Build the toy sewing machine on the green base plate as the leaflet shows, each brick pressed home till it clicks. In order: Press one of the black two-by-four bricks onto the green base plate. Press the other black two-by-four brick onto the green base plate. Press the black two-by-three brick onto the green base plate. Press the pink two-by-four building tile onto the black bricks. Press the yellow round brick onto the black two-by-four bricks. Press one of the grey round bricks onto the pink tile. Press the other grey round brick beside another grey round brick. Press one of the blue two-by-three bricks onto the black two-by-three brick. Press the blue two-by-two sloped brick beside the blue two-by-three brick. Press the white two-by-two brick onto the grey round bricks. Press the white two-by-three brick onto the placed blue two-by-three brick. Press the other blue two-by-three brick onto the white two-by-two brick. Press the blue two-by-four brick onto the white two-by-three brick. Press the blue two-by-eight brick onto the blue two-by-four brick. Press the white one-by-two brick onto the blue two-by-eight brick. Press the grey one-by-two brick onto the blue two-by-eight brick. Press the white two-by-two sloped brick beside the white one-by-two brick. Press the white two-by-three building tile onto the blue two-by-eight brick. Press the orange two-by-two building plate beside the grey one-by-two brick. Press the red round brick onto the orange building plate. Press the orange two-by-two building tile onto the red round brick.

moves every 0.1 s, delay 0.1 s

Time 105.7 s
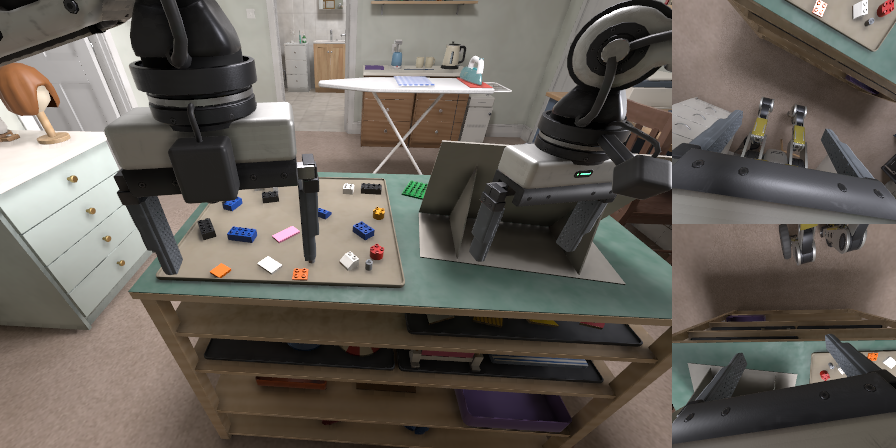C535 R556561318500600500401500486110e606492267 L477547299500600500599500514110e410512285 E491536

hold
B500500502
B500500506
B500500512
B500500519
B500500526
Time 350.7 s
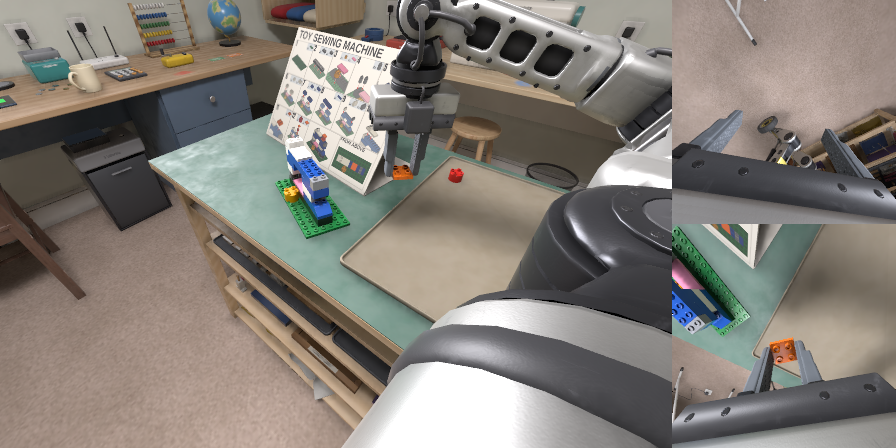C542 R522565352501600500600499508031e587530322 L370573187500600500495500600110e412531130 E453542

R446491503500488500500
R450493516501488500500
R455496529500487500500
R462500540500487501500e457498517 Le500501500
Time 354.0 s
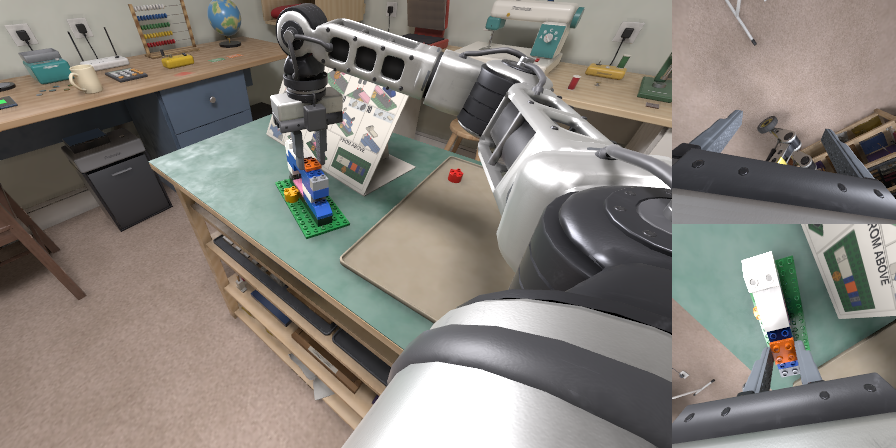C542 R487574374500600501591500541031e550534343 L370574187500600500495500600110e412532131 E453542

hold
hold
R500501500
R500503500
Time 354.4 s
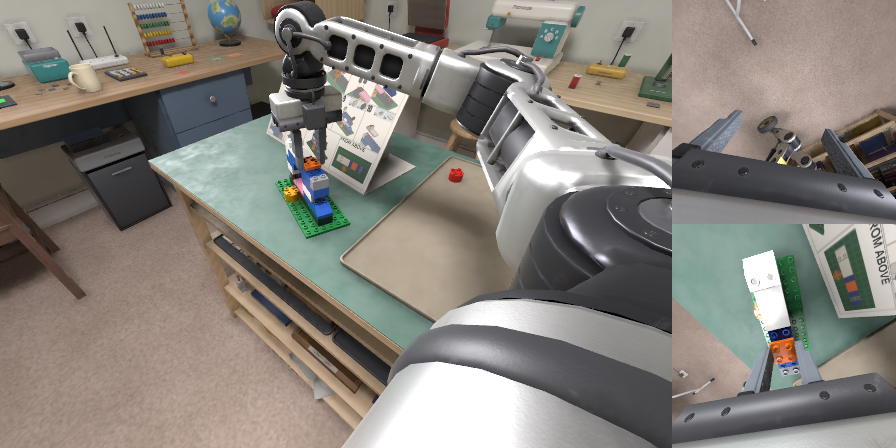C542 R487574374500600500591500541031e550533343 L370573187500600500495500600110e412532130 E453542

R500505500
R500506500
R500508500
R500510500
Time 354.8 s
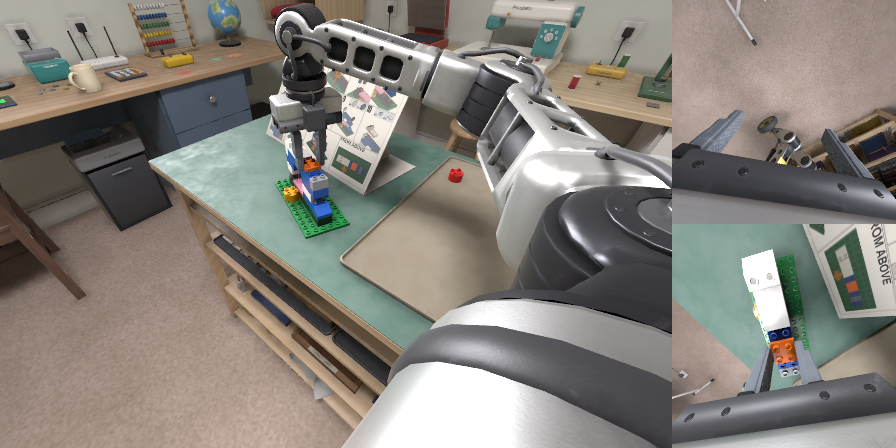C542 R487574374500600500591500541031e550534343 L369573187500600500495500600110e412532131 E453542

R500510500
R500509500
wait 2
R500505500
R500502500499500500515
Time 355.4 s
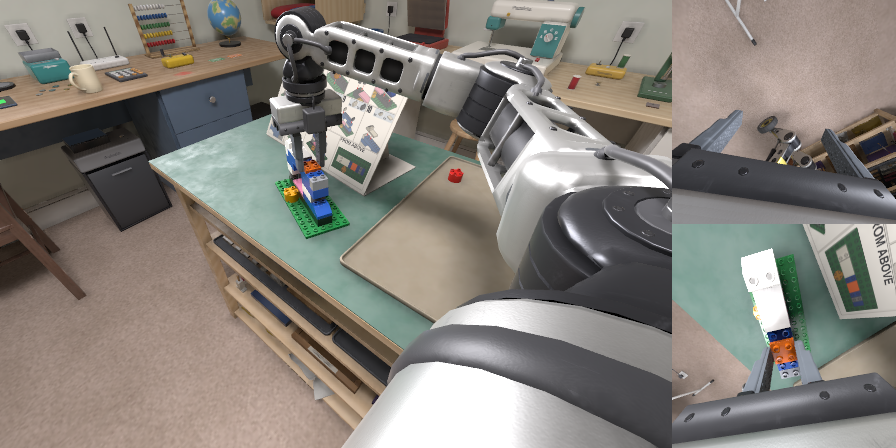C542 R486575374500600501591500541031e550534343 L370573187500600500495500600110e412532131 E453542

R500501500499500500511
R500499500
hold
R500497500
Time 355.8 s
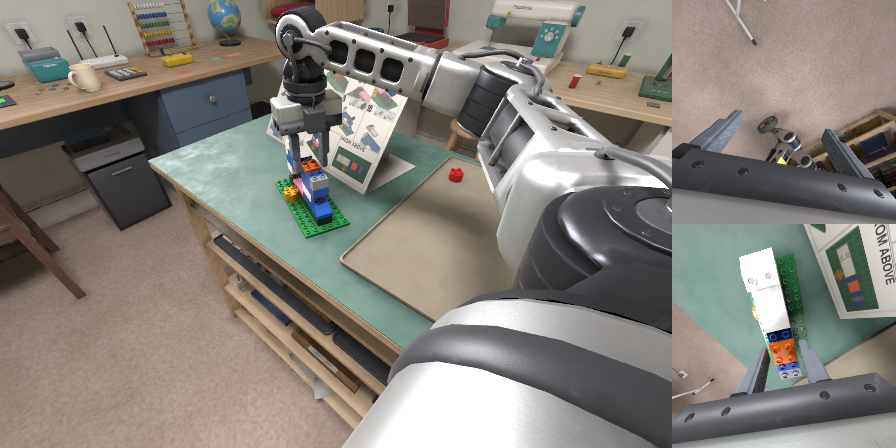C542 R487575373500600500591500541042e550534343 L370573187500600500495500600110e412532130 E453542

R501487499
R503475497
R514469489500501500500
R527471480500502500500
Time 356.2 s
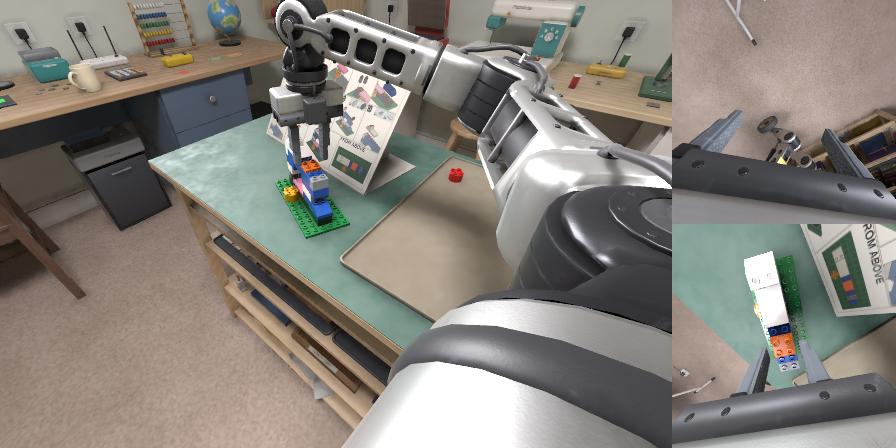C542 R487570373500600500591500541042e550532343 L370573187500600500495500600110e412532130 E453542

R537480472500503500500
R542491468500504499500
R545498467500504499500
R546501469499504500510
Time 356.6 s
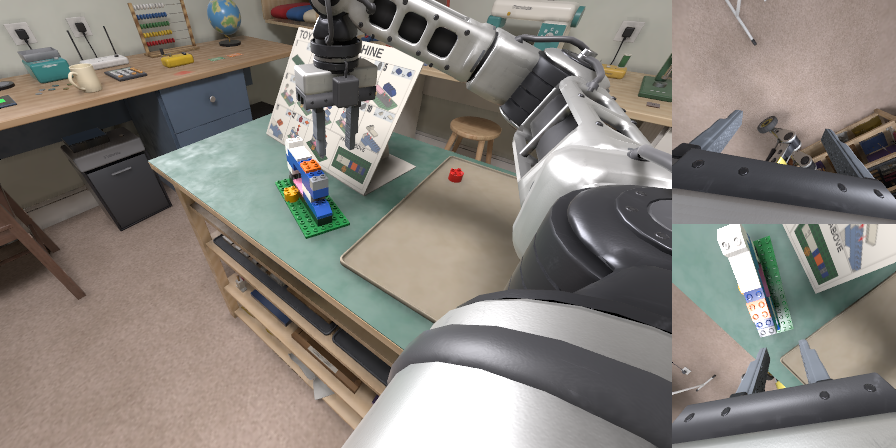C542 R501561362500600501593500537042e565530338 L370573187500600500495500600110e412532130 E453542

R548503472499505500500
R550505476499505500500
R552506482499504500500e544500460
R553508490499504499500
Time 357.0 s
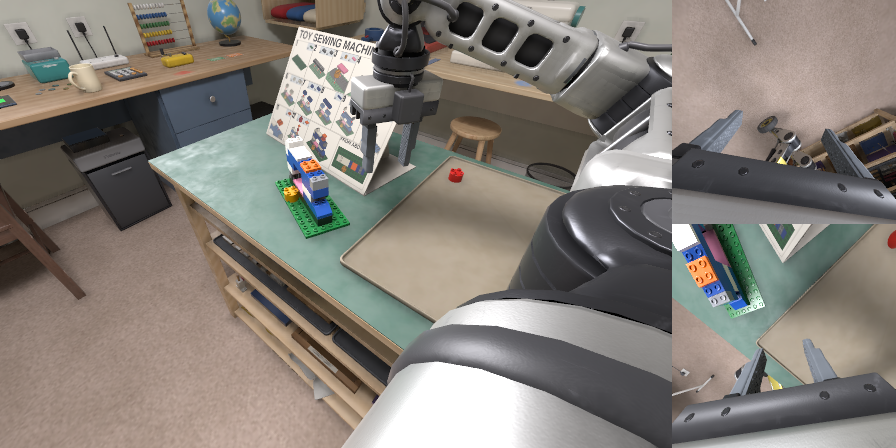C542 R521562350500600501595500531052e585529324 L370573187500600500495500600110e412532130 E453542

R552512501499504499500
R550514511499504500500
R546516523500505500500
R541517532500505500500e507500488
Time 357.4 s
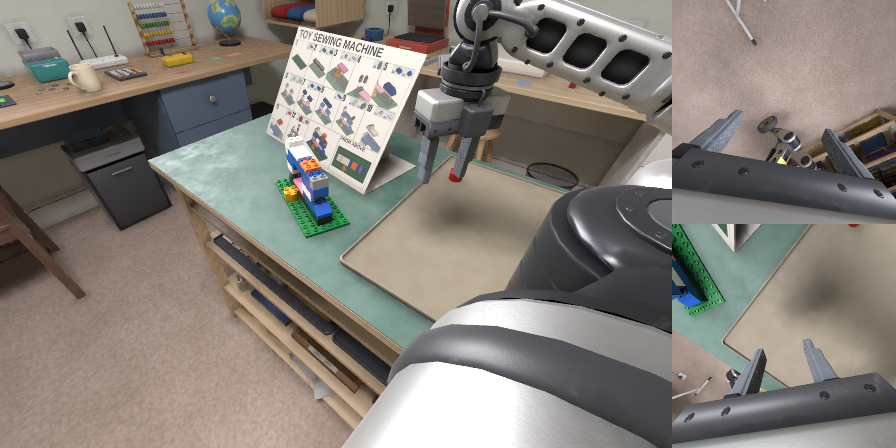C542 R543566350500600500597500525052e599529307 L370573187500600500495500600110e412532130 E453542

R535517539500504499500e500502501
R529517543500504499500e494500511
R523517546501504499500e489500519
R520518548501505499500e485502524
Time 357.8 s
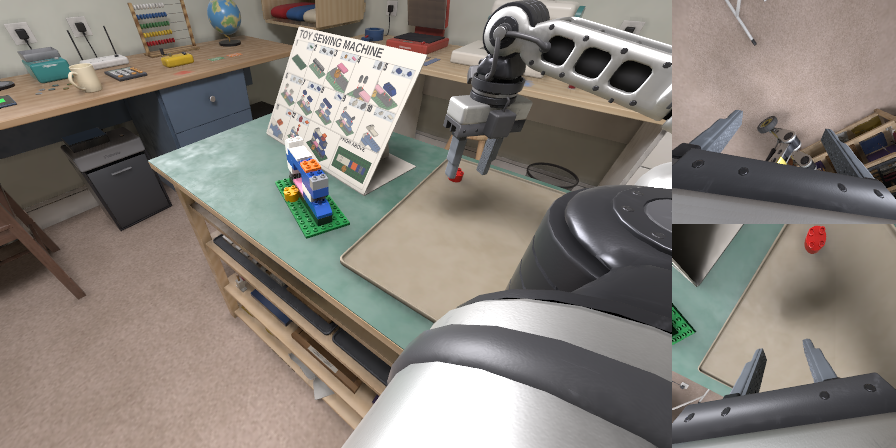C542 R559573365500600499598501519052e599529306 L369573187500600500495500600110e412532130 E453542

R517517550501505500500
R515517551501504500500
R513520550501504499500
R511522545501504499500
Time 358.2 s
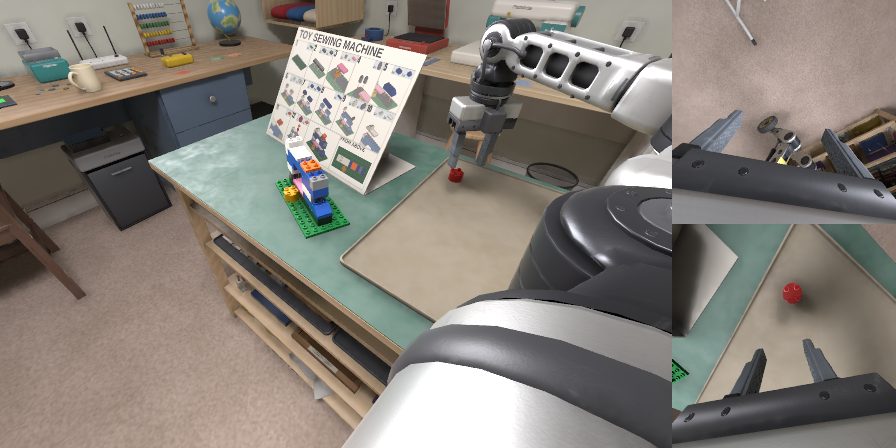C542 R567581385499600500599501512052e591530318 L370573187500600500495500600110e412532130 E453542

R507522533501503500500
R504520519501502500500
R501514509
R499507503
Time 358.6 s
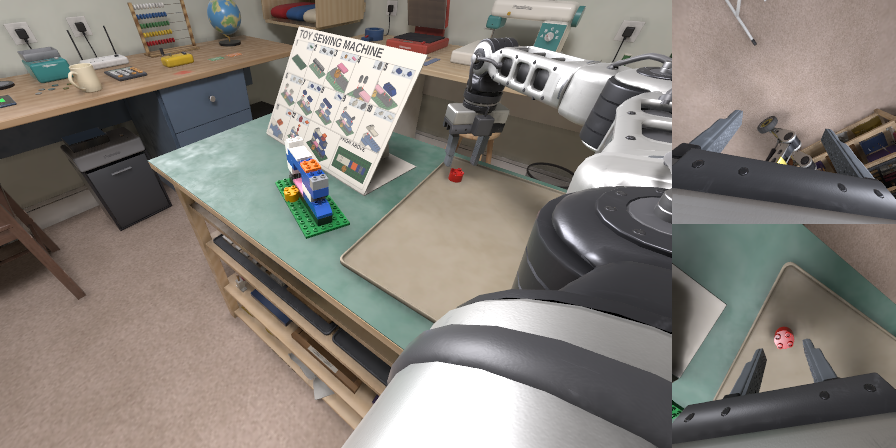C542 R571590399500600500600500507052e581532328 L370573187500600500495500600110e412532130 E453542

hold
hold
hold
R500506500500501500500
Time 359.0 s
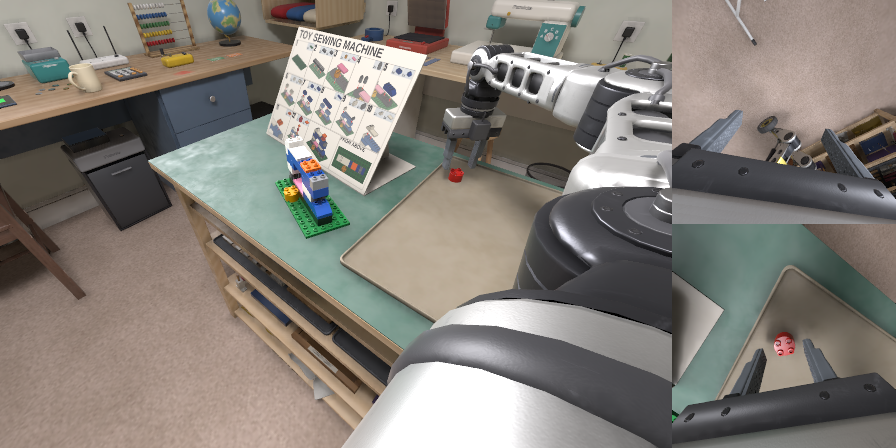C542 R571592400500600500600500507052e580532328 L370573187500600500495500600110e412532130 E453542

R500511499
R500514499
R500514500
R500510501
